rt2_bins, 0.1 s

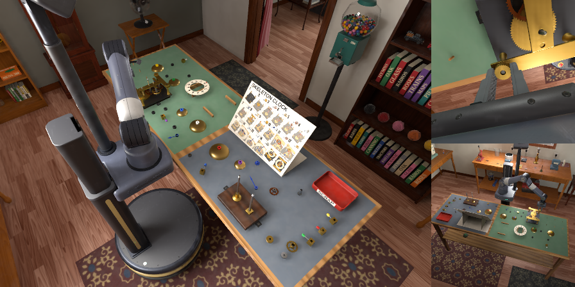R 255 580 106, 1 0 -100, 0 -100 0, 25. Base. Camera -109 -792 1099, 38 52 -77, 80 -60 -1

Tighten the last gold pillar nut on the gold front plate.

0 128 128 128 129 128 86 219 128 128 128
